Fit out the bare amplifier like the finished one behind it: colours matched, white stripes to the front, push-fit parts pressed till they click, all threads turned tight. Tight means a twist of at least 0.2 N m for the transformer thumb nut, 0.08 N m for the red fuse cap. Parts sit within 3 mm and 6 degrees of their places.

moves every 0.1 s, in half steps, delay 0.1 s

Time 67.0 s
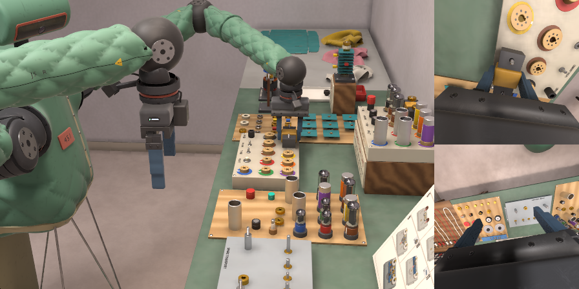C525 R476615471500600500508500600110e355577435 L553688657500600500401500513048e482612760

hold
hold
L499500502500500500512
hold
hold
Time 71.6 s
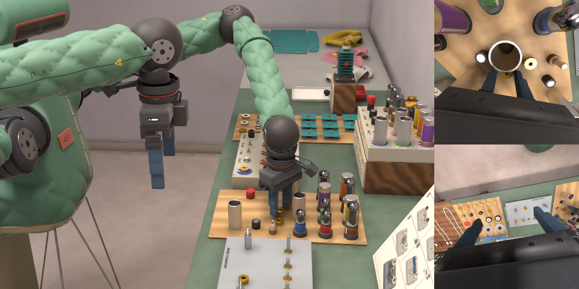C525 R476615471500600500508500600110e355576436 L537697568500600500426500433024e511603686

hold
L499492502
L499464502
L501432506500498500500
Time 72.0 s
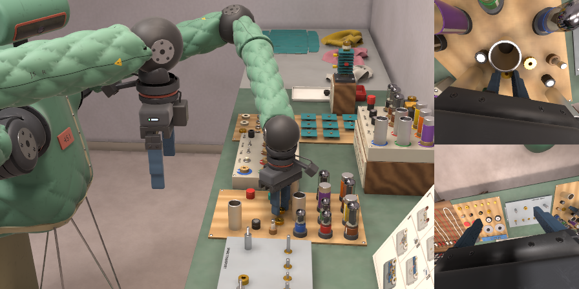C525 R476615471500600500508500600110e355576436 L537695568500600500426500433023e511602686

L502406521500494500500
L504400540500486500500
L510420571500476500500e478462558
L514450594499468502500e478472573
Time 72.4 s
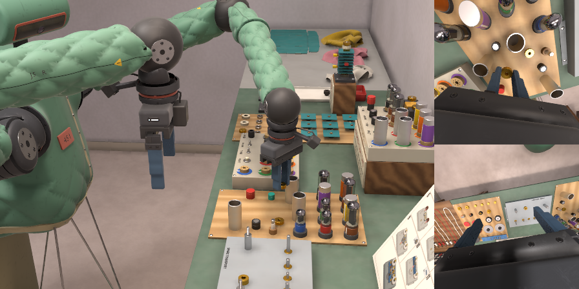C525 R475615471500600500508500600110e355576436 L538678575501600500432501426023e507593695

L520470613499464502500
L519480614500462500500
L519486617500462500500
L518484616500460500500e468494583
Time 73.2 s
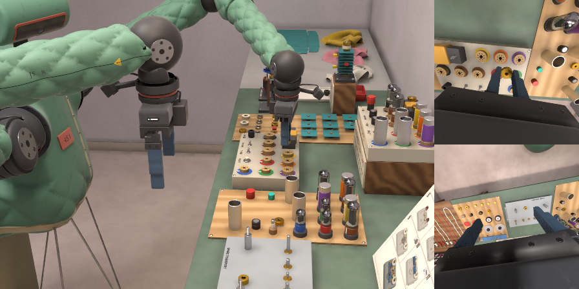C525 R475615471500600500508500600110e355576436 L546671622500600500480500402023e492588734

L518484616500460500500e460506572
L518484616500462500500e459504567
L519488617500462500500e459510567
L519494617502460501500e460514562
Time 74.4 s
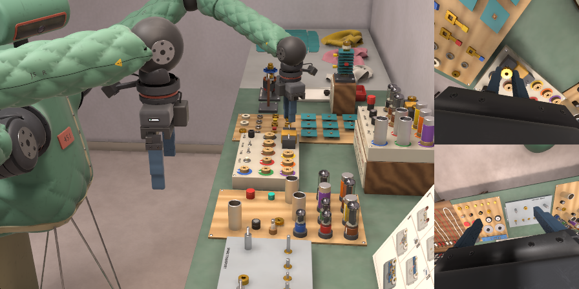C525 R476615471500600500508500600110e355577435 L554675666500600500532500405023e474593762

L498498503
hold
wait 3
L498498499
hold
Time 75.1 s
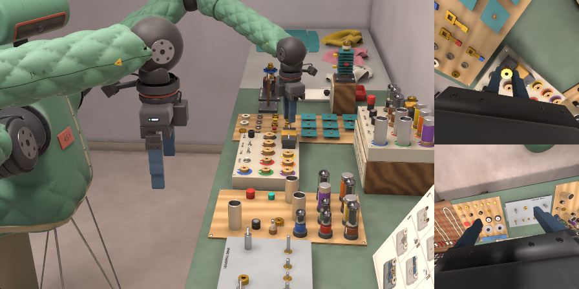C525 R476615471500600500508500600110e355577435 L554676666500600500532500405023e474594762

hold
hold
L498500503
L498504503
L498506503500498500500
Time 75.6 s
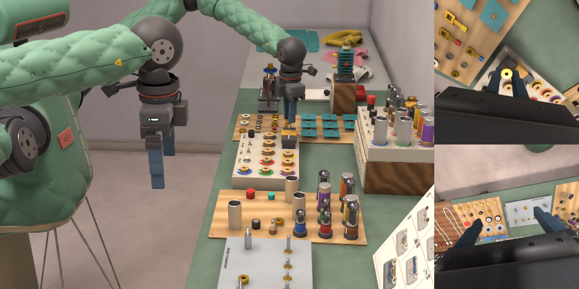C525 R476615471500600500508500600110e355577435 L554676666500600500532500405023e474594762

hold
hold
hold
L498498503
L498502503
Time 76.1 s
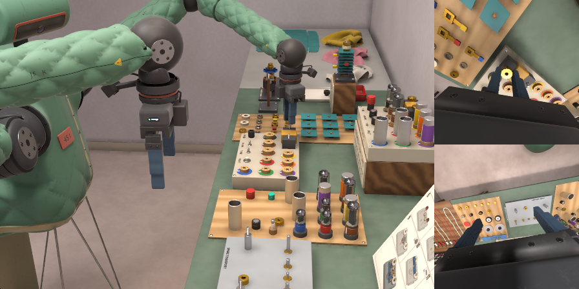C525 R475615471500600500508500600110e355577435 L554677666500600500532500405023e475594762

L498508503
L498512503
L498516503
L499516502
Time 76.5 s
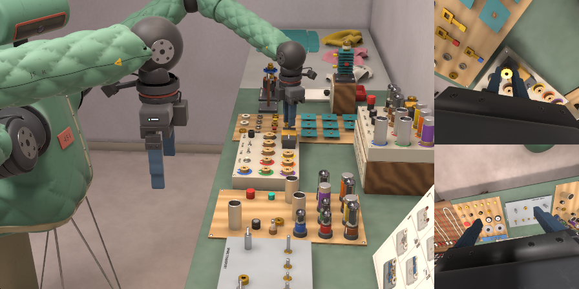C525 R476615471500600500508500600110e355577435 L554680666500600500533500405023e475595762

L497512500
hold
hold
L499504502500544500500e508510496
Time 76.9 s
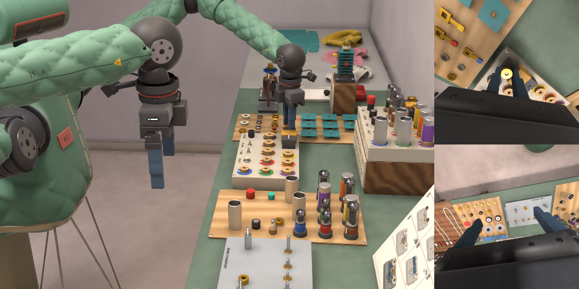C525 R475615471500600500508500600110e355577435 L553681666500600500533500405023e475596762

L499504502500586500500
L499504502500606500500e509522501
L499504502500610500500
L499502502500610500500
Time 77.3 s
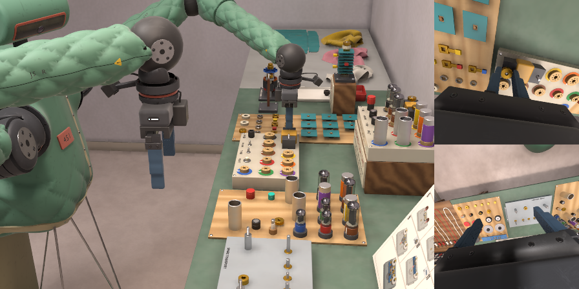C525 R476615471500600500508500600110e355577435 L553681666500600500467500406023e476599763

L499502502500608500500e510522500
L499502502500610500500
L499502502500610500500e510518497
L497502500500610500500
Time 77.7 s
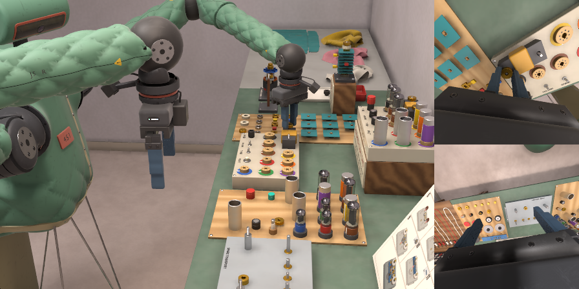C525 R475615471500600500508500600110e355577435 L554681666500600500411500455023e476603764

L497502500500608500500
L497502500500610500500e510518497
L497502500500610500500
L497502500500610500500
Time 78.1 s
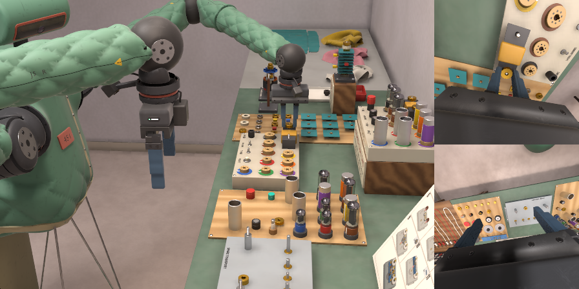C525 R476615471500600500508500600110e355577435 L554681666501600500404500529023e476606765

L497502500499610502500e510520497
L497502500499608502500
L497502500500610500500e511518495
L497502500500610500500
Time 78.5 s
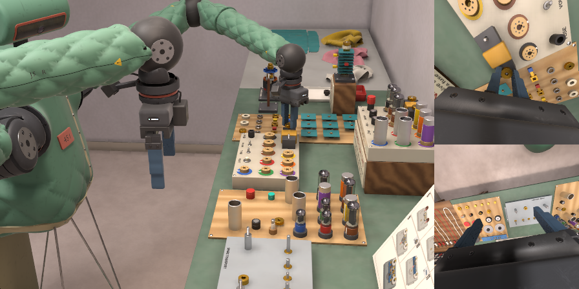C525 R476615471500600500508500600110e355577435 L554681666500600500451500587023e477609766

L497502500500610500500e509512494
L497502500500610500500
L497502500502608501500
L497502500502610501500e511518495
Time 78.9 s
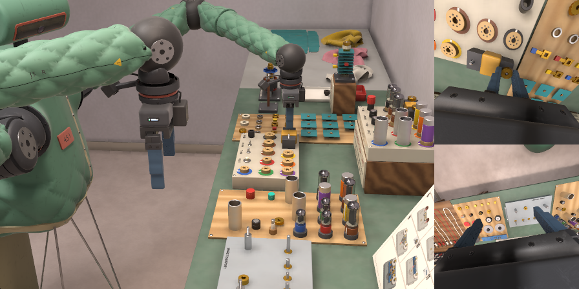C525 R475615471500600500508500600110e355577435 L554681666500600500526500597023e477612766

L497502500500602500500
L497502500500568500500
L496502502500528500500
L496502502500506500500
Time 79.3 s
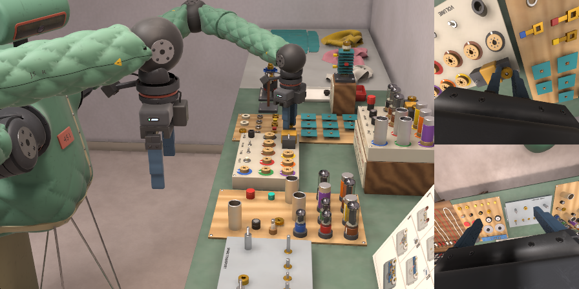C525 R475615471500600500508500600110e355577435 L554681666500600500567500574023e477614767

hold
L497502500500500500510
L497502500500500500509
hold
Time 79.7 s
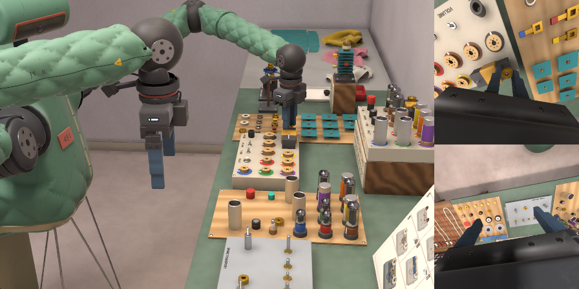C525 R475615471500600500508500600110e355577435 L553681666500600500568500574032e477614767

hold
L498496503500498500500
L498494503500486500500e505494493
L499494502500468500500
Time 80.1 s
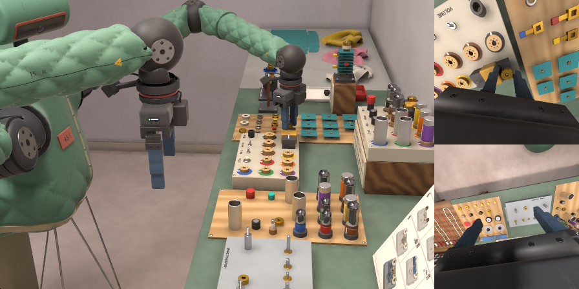C525 R476615471500600500508500600110e355577435 L553681666500600500565500576032e477614767

L499494502500436500500
L499498502500404500500e506492492
L499498502498386499500
L499496502498384499500e504486491
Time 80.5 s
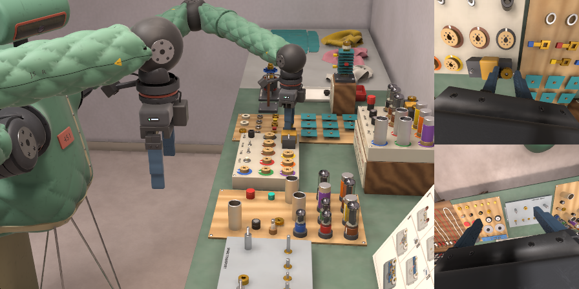C525 R476615471500600500508500600110e355577435 L554681666500600500512500599032e477611766

L498498503500382500500
L498498503500380500500e507486487
L497498500500382500500
L499496502500382500500e505484489
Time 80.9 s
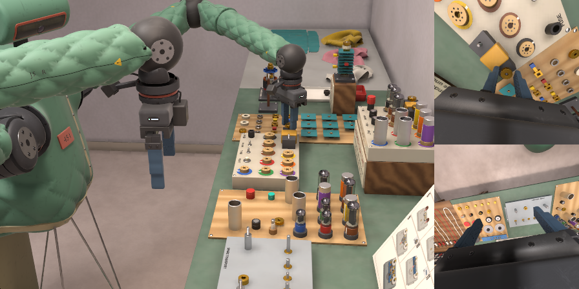C525 R476615471500600500508500600110e355577435 L554681666500600500435500576032e477608766

L499498502500382500500
L499496502501382498500e505486489
L498498503500382500500e505488489
L498498503498384499500
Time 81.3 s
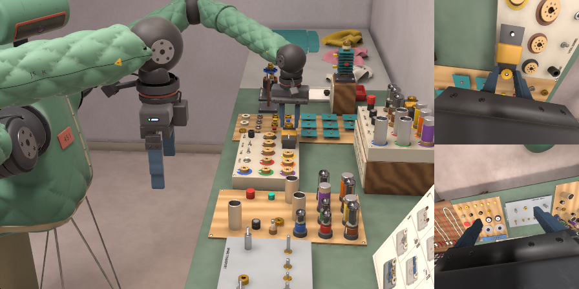C525 R476615471500600500508500600110e355577435 L554681666500600500400500502032e477605765

L499498502498386499500e504482488
L499498502500382500500
L499496502500382500500
L497498500500382500500e507486487
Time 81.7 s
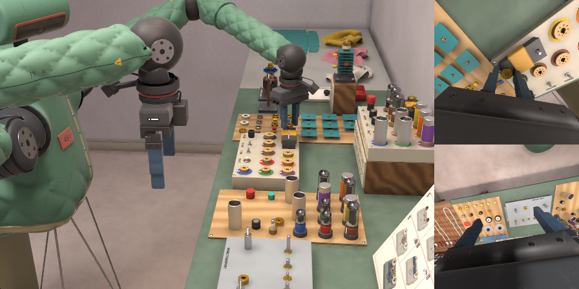C525 R475615471500600500508500600110e355577435 L554681666500600500430500428032e476602764

L497496500500384500500
L498496503500384500500e504476483
L498498503501382498500
L499498502501384498500
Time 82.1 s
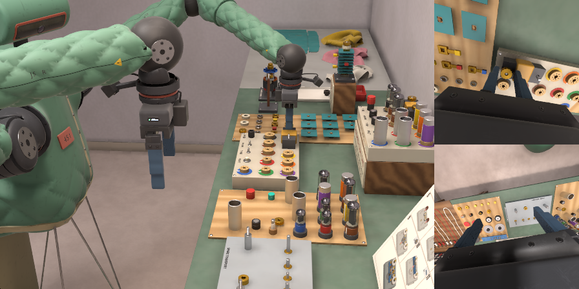C525 R476615471500600500508500600110e355577435 L554681666500600500505500400032e475597762

L499498502500382500500e506482485
L498498503500384500500
L499496502500384500500e504474481
L497498500500382500500
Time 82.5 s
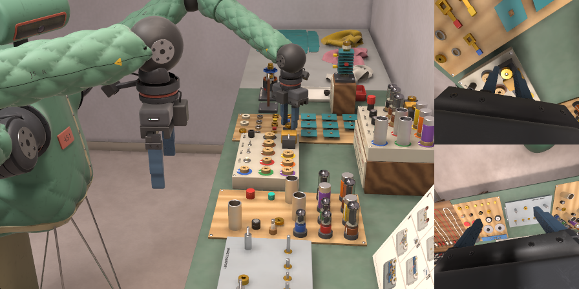C525 R476615471500600500508500600110e355577435 L554681666500600500577500436032e475592760

L499496502498382499500e504472478
L498498503498388499500
L498496503500430500500
hold
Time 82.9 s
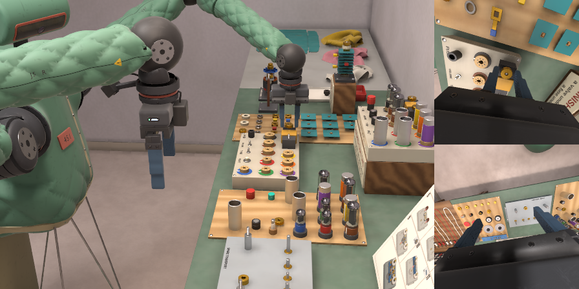C525 R475615471500600500508500600110e355577435 L553681666500600500600500502032e474587758

L499498502500496500500
hold
hold
L499496502500500500468
